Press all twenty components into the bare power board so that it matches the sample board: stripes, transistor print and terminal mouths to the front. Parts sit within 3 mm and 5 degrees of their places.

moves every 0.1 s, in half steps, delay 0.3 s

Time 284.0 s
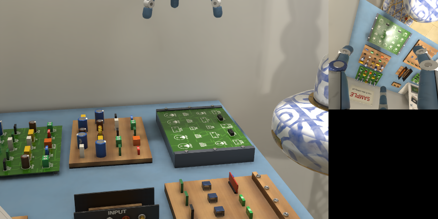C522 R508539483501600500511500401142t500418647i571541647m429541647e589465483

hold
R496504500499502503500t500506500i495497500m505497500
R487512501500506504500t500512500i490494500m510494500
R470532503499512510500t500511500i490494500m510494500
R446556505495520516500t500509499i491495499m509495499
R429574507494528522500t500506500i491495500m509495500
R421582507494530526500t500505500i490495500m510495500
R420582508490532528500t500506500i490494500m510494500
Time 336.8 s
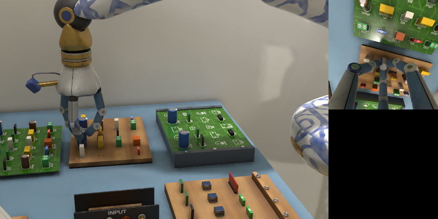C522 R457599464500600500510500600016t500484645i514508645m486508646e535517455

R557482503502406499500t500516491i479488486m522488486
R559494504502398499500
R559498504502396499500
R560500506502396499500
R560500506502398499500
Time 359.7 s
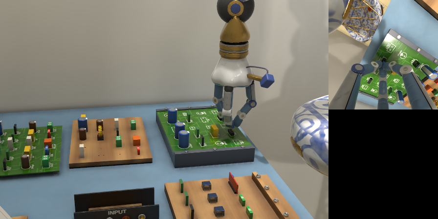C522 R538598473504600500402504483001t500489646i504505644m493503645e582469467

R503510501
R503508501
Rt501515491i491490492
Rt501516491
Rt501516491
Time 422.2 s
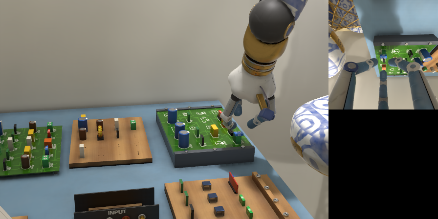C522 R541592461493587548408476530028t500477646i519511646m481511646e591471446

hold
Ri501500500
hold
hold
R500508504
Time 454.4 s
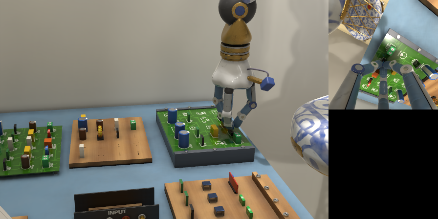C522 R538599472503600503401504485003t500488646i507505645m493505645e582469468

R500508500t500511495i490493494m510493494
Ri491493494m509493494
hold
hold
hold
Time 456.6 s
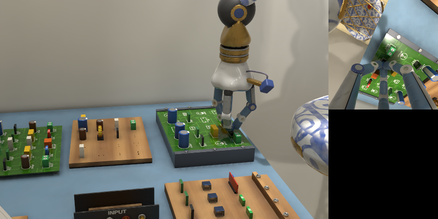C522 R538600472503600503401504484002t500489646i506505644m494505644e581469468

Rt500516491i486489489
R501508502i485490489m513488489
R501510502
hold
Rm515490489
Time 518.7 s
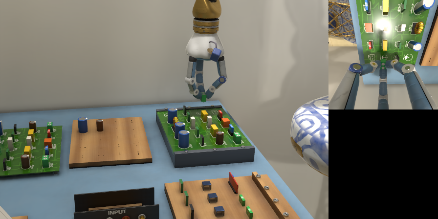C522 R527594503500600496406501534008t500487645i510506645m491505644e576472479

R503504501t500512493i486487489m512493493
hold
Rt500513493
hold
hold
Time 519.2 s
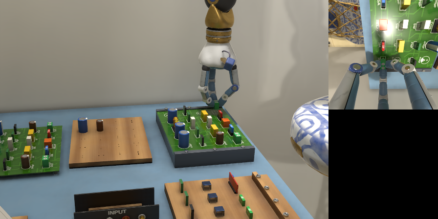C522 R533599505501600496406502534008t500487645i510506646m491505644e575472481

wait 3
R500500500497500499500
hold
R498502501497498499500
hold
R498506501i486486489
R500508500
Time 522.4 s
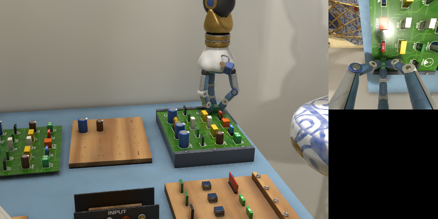C522 R532602505501600494406503534011t500485645i512507646m490506645e573473482

R454470487501496502500t500499500i502501500m497502500
R417484477502492499500t500498501i503502500m496503501
R390494470502490499500t500498501i503502501m496503502
R375500464503488501500i502502501
R372500463504488503500t500499501m498501501
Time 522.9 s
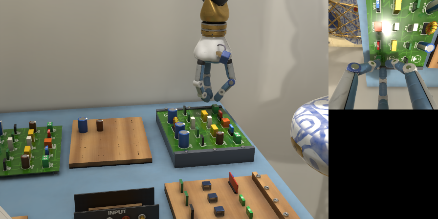C522 R528595503500600495405502532013t500484645i513507645m488506644e576472480

R372500463502488504500e428552478
R372500463502488504500
R372500463502486504500
R374504467504486503500
R390514470502490504500
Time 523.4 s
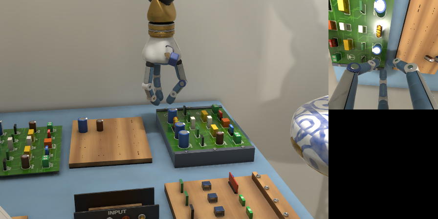C522 R496594495502600497403502522020t500482647i516509646m484509646e557483475

R413522475502492504500
R447518486
R477512495500498504500
R493506499
hold
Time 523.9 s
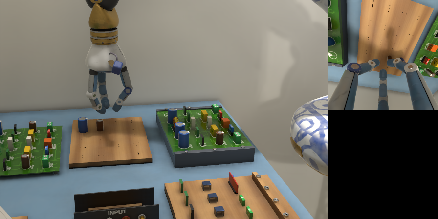C522 R467596487502600500401502512021t500482647i516509647m484509646e540503473

R500502500
hold
hold
hold
hold
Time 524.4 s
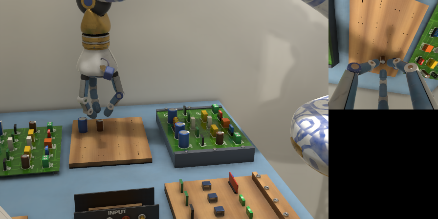C522 R463598486500600500401500511021t500482647i516509647m484509646e538505473

R500504500
R500512500
R501518502
R499522503
R500520500
R500518500t500503500i498499500m502499500
R500512500t500506500i496497500m504498500
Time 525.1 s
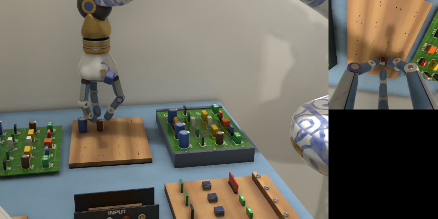C522 R463601486500600500401500511021t500482647i516509647m484509646e538506473

R500506500
Rt500504500i496497500m504498500
R500500500t500504498i496498498m504498498
Rt500511494i487493492m513493492
Rt500517490i480488486m520489486
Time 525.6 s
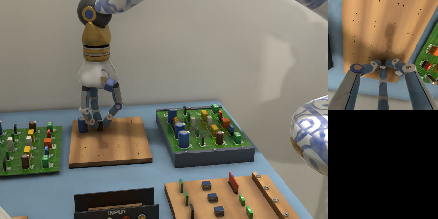C522 R463604486500600500401500511014t500486647i513507647m487508647e537508473

hold
Rt500517490i478488485m521488486
Rt500517490i478487484
Rm521488485
hold
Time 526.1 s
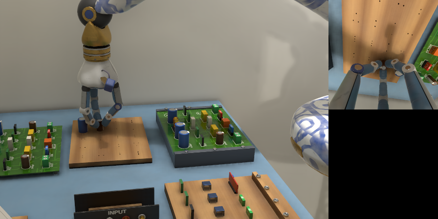C522 R463604486500600500401500511010t500488646i512507646m488507645e537508473

hold
R503476501
R508452502
R532438508500498500500
R558438514
R583456523
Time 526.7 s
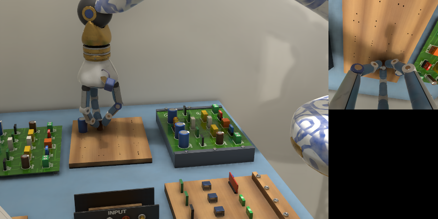C522 R463603486500600500401500511010t500488646i511506646m488507645e537507473

R602482528
R610496530
R613500531501498497500
R613500531
R613500531
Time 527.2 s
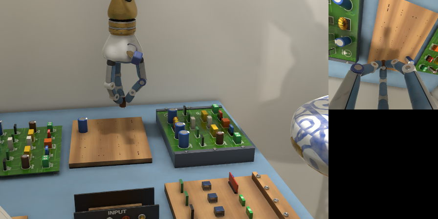C522 R480591490499600500401499510010t500488646i511506646m488507645e550489474

R610502530
R606510531
R587522525
R562532516
R533528509
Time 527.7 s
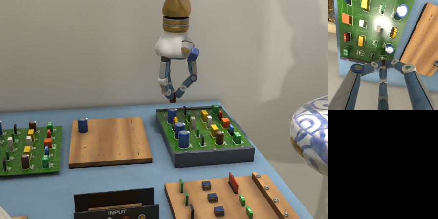C522 R509591498499600500400499510010t500488646i511506646m488507645e568475477

R514518504
R503508501500498500500
R500504500
R500502500500500500500
hold
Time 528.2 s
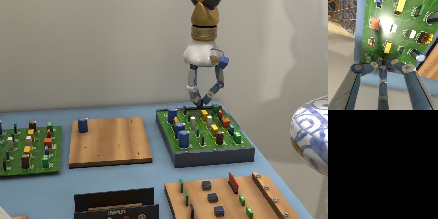C522 R523596502500600500400500510010t500488646i511506646m488506645e573473479

hold
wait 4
R500500500499500503500
R503500501500498504500
R503500501500498504500
hold
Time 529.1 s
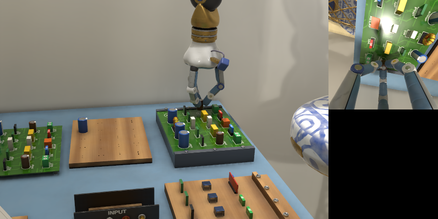C522 R523597502500600500400500509010t500488646i511506646m488506645e572473479

R500504500
R500508500
R501510502i477488484
R501508502
R501508502
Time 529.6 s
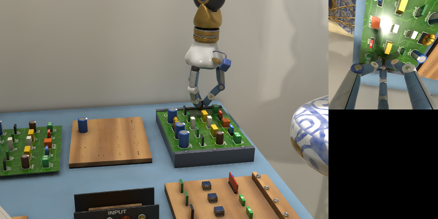C522 R523598502497600499400497508010t500488646i511506646m488506645e573473480

hold
hold
hold
hold
R500502500
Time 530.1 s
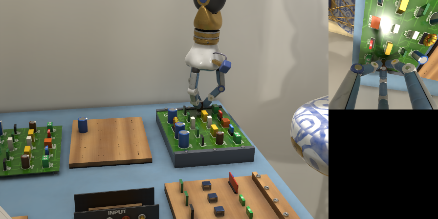C522 R524599502497600499400497508009t500489645i511507645m488507645e573473480

R500498500
R501494502
R501492502
hold
R500500500
R500504500m522489486
R500508500
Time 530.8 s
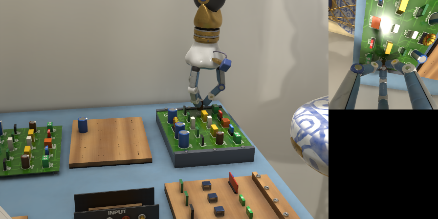C522 R524597502497600499400497508009t500489646i511507645m488507645e574473480

R500510500
R500508500
R500508500
hold
hold
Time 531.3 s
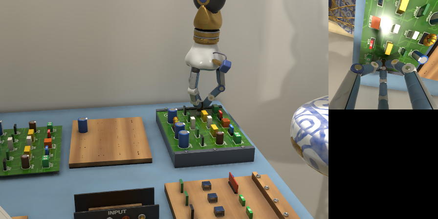C522 R524598502497600499400497508009t500489645i511507645m488507645e573473480

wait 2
R500508500
R500512500
R500514500
R500514500
hold
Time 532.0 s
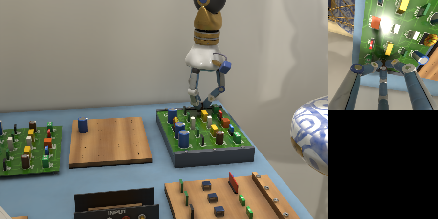C522 R524599502497600499400497508009t500489645i511507645m488507645e572473480

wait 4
R500504500t500508496i488494494m512494494
Rt500500499i499500500m501500500
R500502500t500499500i501500500m499500500
R501496502t500499500i501501500m499501500
R501480502t500498500i501501500m499501500
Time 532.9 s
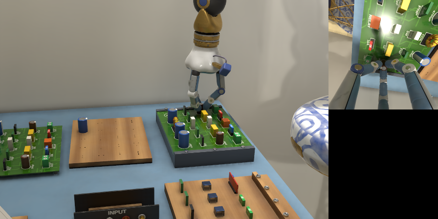C522 R524600502497600500400497508010t500488646i512507646m488507645e572474480

R496464500t500500499i499500499m501500499
R478462494t500494500i503502499m496502500
R452472488t500494501i504502500
R415484478t500494501m496502501
R388494470499500498500i503501501m497501501
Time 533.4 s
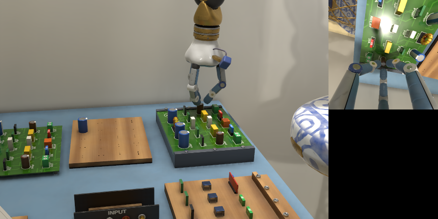C522 R523595502497600500400497508014t500486645i513508646m487508645e574472479

R374500467499502498500e419550478
R372500466t500499500
R370500467500502500500
R370502467
R370504467500502500500
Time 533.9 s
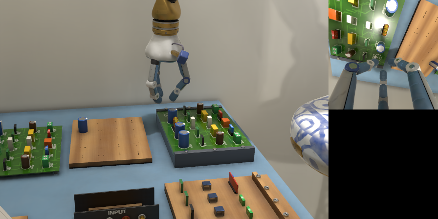C522 R497592496499600499400499509026t500479646i518510646m482510646e562479476

R374506467
R389518472501502502500
R411528479
R445526487
R477518495
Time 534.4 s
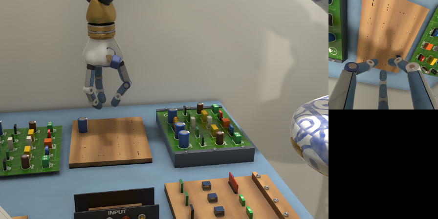C522 R464593487501600500401501510027t500479646i518510646m481511646e541501473

R493508499
hold
R498502501
hold
R500500500
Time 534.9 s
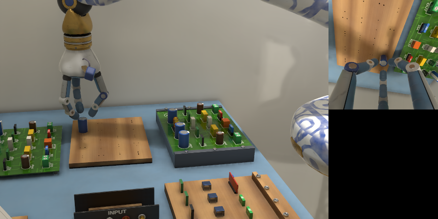C522 R454598484500600500401500511027t500479646i518510646m481511646e532517474

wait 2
R500506500
R500514500
R500518500
R500518500t500502500i498499500m502499500
R500514500t500504500i496498500m504498500
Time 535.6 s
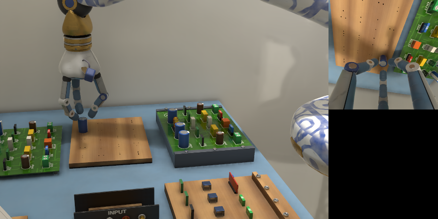C522 R454599484500600500401500511027t500479646i518510646m481511646e532517474

R500508500i496498500
R500504500t500504500i496498500m504498500
Rt500499500i499499499m501499499
Rt500506497i492495495m509495495
Rt500512494i484491490m517490490
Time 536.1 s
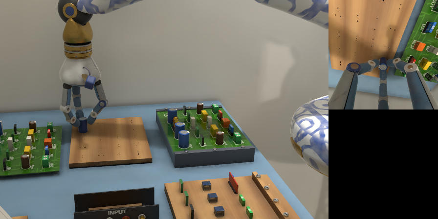C522 R454603484500600500401500511020t500482646i515509647m484509647e532519474

Rt500518491i478488486m522488486
Rt500512495i485492492m515491492
hold
hold
R503476501t500511494
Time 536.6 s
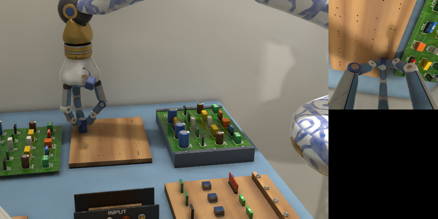C522 R454603484500600500401500511016t500484646i514507645m486508645e532519474

R508452502
R530436509
R557438517
R583456523t500512494i484491491m517491490
R602480528499498498500t500514493i482490489m519490488
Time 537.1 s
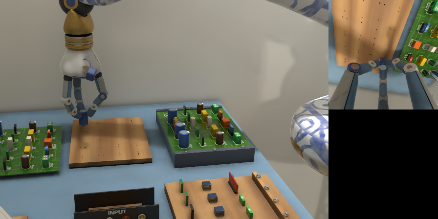C522 R455596485500600500401500511016t500484645i514508645m486508646e533516474

R610494530t500516492i480489488m521488487
R610498530t500517491i479488486m522488486
R610502530501498497500
R607508532
R593522528
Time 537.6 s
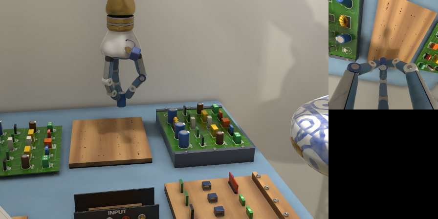C522 R479589491499600499400499510016t500484645i514508645m486508645e548491474

R576532522
R543528513
R519518506t500514493i481490489m518489489
R505510502500500500500t500512494i484491491m516490491
Rt500511495i485492492m515491492
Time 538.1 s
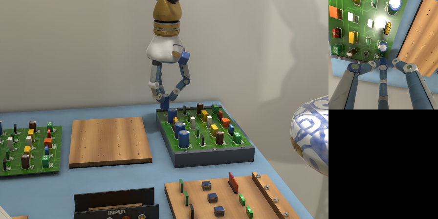C522 R503594498499600500400499509016t500484645i514507645m486508645e562479477

hold
Rm515491491
hold
hold
hold
hold
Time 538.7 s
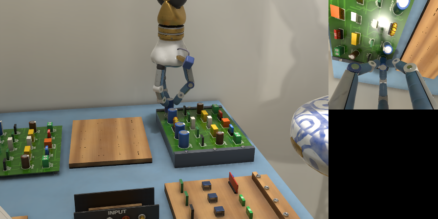C522 R504596498499600500400499509016t500483646i514508645m486508646e562479477

hold
R500500500502502499500
R501502502501506497500
hold
R499504503
R500506500
R500508500
R500510500t500513493i484492491m516491490
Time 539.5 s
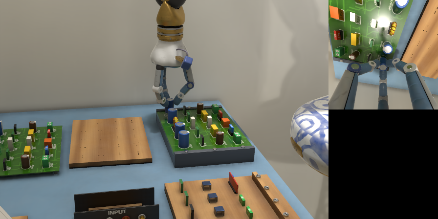C522 R504596499501600500401501512016t500483646i514508645m486508646e562480477

R500512500t500515492i482490489m518489489
Rt500516491i479489487m520488487
Rt500517491m521487486
hold
R500506500500502500500
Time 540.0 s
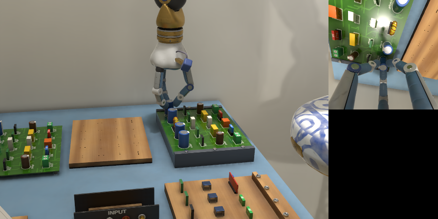C522 R504597499500600500401500512016t500484645i514507645m486508645e561480477

hold
hold
R500508500
R500512500
R500514500
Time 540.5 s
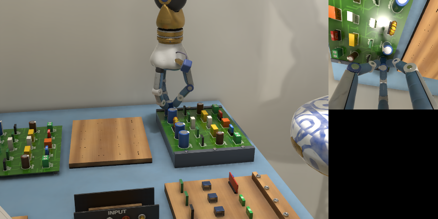C522 R504597499500600500401500512016t500484645i514508645m487508645e561480477

R501514502
R501510502
R500510500
hold
hold
hold
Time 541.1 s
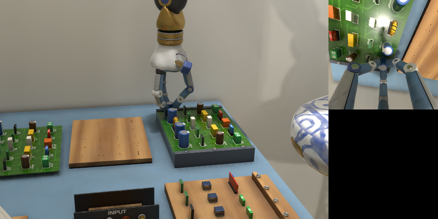C522 R504598499500600500401500512016t500484645i514507645m487508645e560481477

R500508500t500509496i488494494m511493494
R500504500t500501500i499500500m501500500
R500502500t500499500i501500500m499500500
R500496500t500499500i501501500m499500500
R502476499500498500500t500499500m499500500
R506450499501492502500
R524422489499472507500t500500499m500500499
R541406480501448513500t500499500i502501500m498501500
R562398468502426520500t500498501
R575398461506410524500t500497501i503502501m498501501
R580406458512402525500m498501501
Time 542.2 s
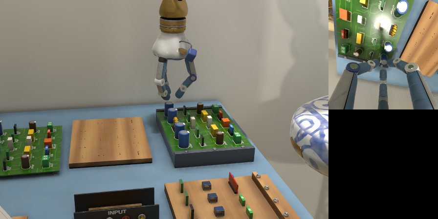C522 R506589498498600500400498503020t500482645i516509646m484509646e568476477

R580420458514402526500t500496501i503502501m496502501
R575450461518408524500t500496500i503502500
R566476466519420522500t500497500m497502500
R544494476512446514500i502501500e577508510
R523500487507472508500e539506513
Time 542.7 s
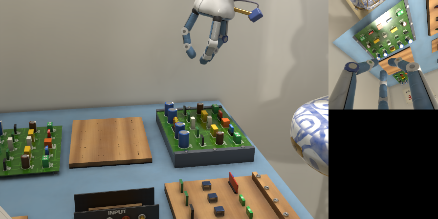C522 R522566489479598497424482438026t500479646i518511646m482510646e608464475

R509500495504488503500
hold
R502500499499498498500
hold
R500500500500500500500
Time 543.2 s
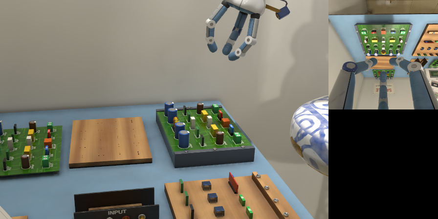C522 R533561482466594494468483407034t500475646i521512646m478512646e627465476

hold
hold
hold
hold
hold
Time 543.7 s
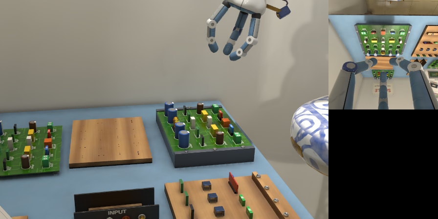C522 R534561482466594494469483407034t500475646i522512646m478513646e627465476

hold
hold
hold
hold
hold
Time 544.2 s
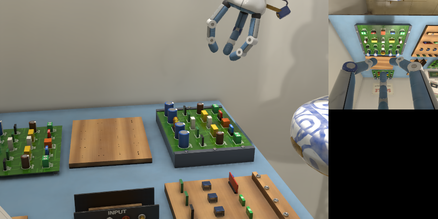C522 R534561482466594494469483407034t500475646i522512646m478513646e627465476

hold
hold
hold
hold
hold
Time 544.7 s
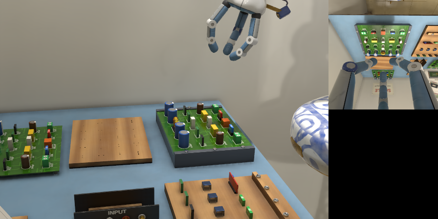C522 R534561482466594494469483407034t500475646i522512646m478513646e627465476

done
